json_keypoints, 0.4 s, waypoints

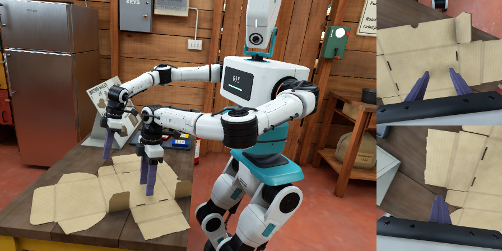R 621 -147 38, 20 5 -98, -9 100 3, 0. L 505 95 28, 6 1 -100, -8 100 1, 63. Base. Camera 681 860 541, -36 -87 -34, -93 35 8
{"right": {"points": [596.1, -152.7, 155.6, 621.6, -157.2, 38.0, 619.8, -137.2, 38.5]}, "left": {"points": [496.9, 93.0, 147.9, 501.3, 135.8, 28.5, 508.1, 53.6, 27.8]}, "base": [0.0, 0.0, 0.000]}

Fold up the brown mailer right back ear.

{"right": {"points": [595.5, -151.8, 155.8, 621.5, -156.7, 38.3, 619.7, -136.7, 38.8]}, "left": {"points": [496.6, 94.1, 147.9, 500.1, 151.0, 28.4, 509.0, 39.3, 28.0]}, "base": [0.0, 0.1, 0.000]}
